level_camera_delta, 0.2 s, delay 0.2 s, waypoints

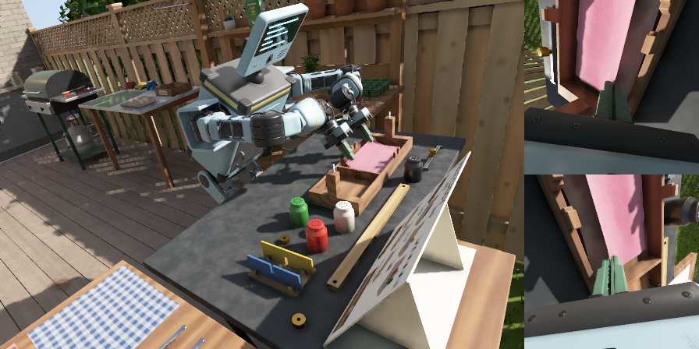R 240 564 1101, 45 81 -36, 64 -58 -51, 2. L 348 567 1238, 45 82 -35, -65 57 51, 2. Base. Camera 1425, -8 47 88, 99 17 0

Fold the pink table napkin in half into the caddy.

R500500499500500500512 L501499499500500500512 B500500500
